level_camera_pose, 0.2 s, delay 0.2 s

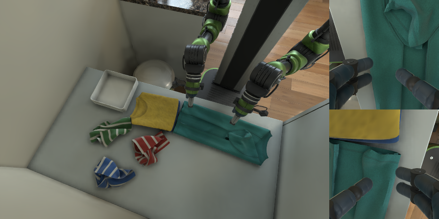R 83 758 349, -2 99 -11, 8 11 99, 30, tips 0 -24 145, 12 23 147, -12 23 147. L 272 734 258, -1 100 -2, -54 -2 -84, 30, tips 0 24 145, 12 -23 146, -12 -23 146. Base. Camera 831, -5 93 37, 100 5 0
R521689337498599489508511599030t500500500i500500500m500500500 L568683314499600498446498416030t500500500i500500500m500500500 B500500500

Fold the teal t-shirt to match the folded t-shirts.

R521690339499599490507511599030t500499500 L566683315500600500445500416030i500499500
